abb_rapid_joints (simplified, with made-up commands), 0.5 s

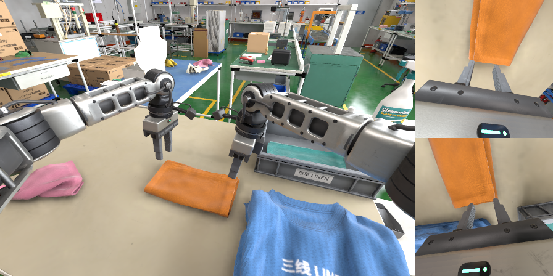R joints 87 -7 -89 47 -85 84 -36, 512 92 82, -6 16 -99, 100 1 -6, 42. L joints 77 45 -72 73 -98 102 -64, 509 314 82, -13 1 -99, -99 0 13, 42. Torso joints 357. Base. Head 20 34. Camera 123 30 448, 77 28 -57, 34 -94 0
T_ROB_R: MoveAbsJ [86.7,-7.3,-88.7,47.3,-85.3,83.7,-36.2], v10, fine, tool0;
T_ROB_R: g_MoveTo 41.7;
T_ROB_L: MoveAbsJ [77.2,45.4,-72.5,73.3,-98.1,102.0,-63.8], v10, fine, tool0;
T_ROB_L: g_MoveTo 41.7;
Set_torso [356.6];
Set_base [0.0,0.0,0.0];
Set_head [20.1,34.4];

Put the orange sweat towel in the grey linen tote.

T_ROB_R: MoveAbsJ [88.9,-3.6,-90.6,61.9,-87.9,83.6,-24.6], v150, fine, tool0;
T_ROB_L: MoveAbsJ [75.0,54.5,-70.4,89.9,-99.0,97.3,-56.8], v150, fine, tool0;
Set_base [0.1,0.1,0.0];
